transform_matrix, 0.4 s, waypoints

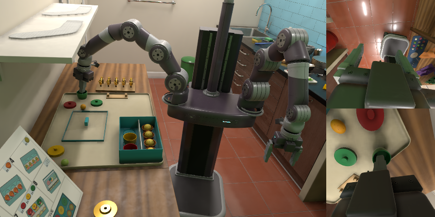R 19 -695 54, -1 -16 -99, -25 -96 16, 0. L 351 271 27, 0 0 -100, 0 -100 0, 94. Base. Camera 1191 -152 681, -86 -7 -50, -13 99 8
right matrix: 0.968 -0.251 -0.011 0.019 -0.250 -0.955 -0.159 -0.695 0.029 0.156 -0.987 0.054; gripper: 0.000
left matrix: 1.000 0.000 -0.001 0.351 0.000 -1.000 0.000 0.271 -0.001 0.000 -1.000 0.027; gripper: 0.094
base: 0.000 0.000 0.000

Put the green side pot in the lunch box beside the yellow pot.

right matrix: 0.968 -0.252 -0.011 0.019 -0.250 -0.955 -0.161 -0.697 0.030 0.158 -0.987 0.039
left matrix: 1.000 0.000 -0.001 0.351 0.000 -1.000 -0.001 0.271 -0.001 0.001 -1.000 0.027
